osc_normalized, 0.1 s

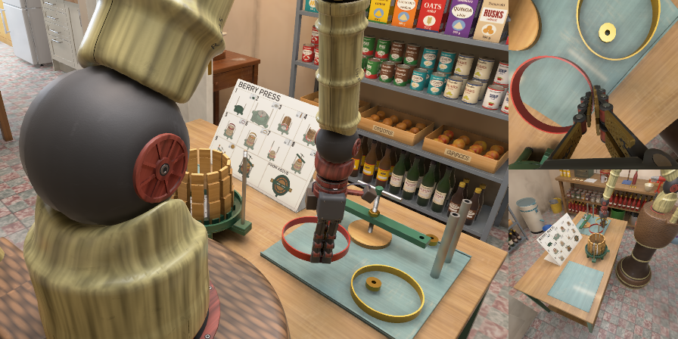R 543 15 70, 1 0 -100, -82 -57 0, 2. Base. Camera -144 -268 678, 72 50 -48, 59 -81 4

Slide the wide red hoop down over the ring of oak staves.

[0.057, 0.092, 0.106, 0.005, 0.004, -0.014, 1.00, 0.000, 0.000, 0.000]
